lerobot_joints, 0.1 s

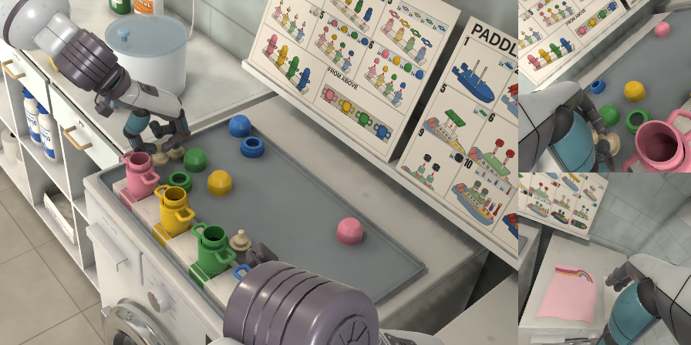R joints 104 65 -72 103 -113 72 -142, 771 -378 303, 0 0 -100, 100 0 0, 119, tips 21 -14 152, 30 130 154, 6 130 154. L joints 117 71 -120 118 -141 53 -101, 657 376 52, 1 0 -100, -99 -17 -1, 0, tips 24 -41 133, 27 -68 135, 9 -54 90. Torso joints 491. Camera 531 -653 912, 23 71 -66, 96 -26 6
{"right_j1.pos": 104.4, "right_j2.pos": 65.1, "right_j3.pos": -71.5, "right_j4.pos": 102.8, "right_j5.pos": -112.7, "right_j6.pos": 72.4, "right_j7.pos": -141.8, "right_grip.pos": 100, "right_thumb_x.pos": 21.3, "right_thumb_y.pos": -13.6, "right_thumb_z.pos": 151.9, "right_index_x.pos": 29.9, "right_index_y.pos": 129.6, "right_index_z.pos": 153.6, "right_middle_x.pos": 5.7, "right_middle_y.pos": 130.3, "right_middle_z.pos": 154.5, "left_j1.pos": 116.8, "left_j2.pos": 71.4, "left_j3.pos": -119.5, "left_j4.pos": 117.9, "left_j5.pos": -141.1, "left_j6.pos": 53.0, "left_j7.pos": -101.2, "left_grip.pos": 0, "left_thumb_x.pos": 23.8, "left_thumb_y.pos": -40.7, "left_thumb_z.pos": 132.9, "left_index_x.pos": 27.4, "left_index_y.pos": -67.7, "left_index_z.pos": 135.4, "left_middle_x.pos": 8.7, "left_middle_y.pos": -53.7, "left_middle_z.pos": 89.6, "t1.pos": 491.2}

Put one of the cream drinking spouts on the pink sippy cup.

{"right_j1.pos": 104.4, "right_j2.pos": 65.1, "right_j3.pos": -71.6, "right_j4.pos": 102.7, "right_j5.pos": -112.8, "right_j6.pos": 72.4, "right_j7.pos": -141.8, "right_grip.pos": 100, "right_thumb_x.pos": 21.2, "right_thumb_y.pos": -13.5, "right_thumb_z.pos": 151.9, "right_index_x.pos": 30.0, "right_index_y.pos": 129.5, "right_index_z.pos": 153.6, "right_middle_x.pos": 5.7, "right_middle_y.pos": 130.2, "right_middle_z.pos": 154.5, "left_j1.pos": 120.2, "left_j2.pos": 73.1, "left_j3.pos": -117.3, "left_j4.pos": 120.8, "left_j5.pos": -136.0, "left_j6.pos": 56.3, "left_j7.pos": -105.7, "left_grip.pos": 0, "left_thumb_x.pos": 25.0, "left_thumb_y.pos": -45.5, "left_thumb_z.pos": 131.8, "left_index_x.pos": 28.5, "left_index_y.pos": -62.9, "left_index_z.pos": 133.5, "left_middle_x.pos": 8.7, "left_middle_y.pos": -53.7, "left_middle_z.pos": 85.6, "t1.pos": 491.3}
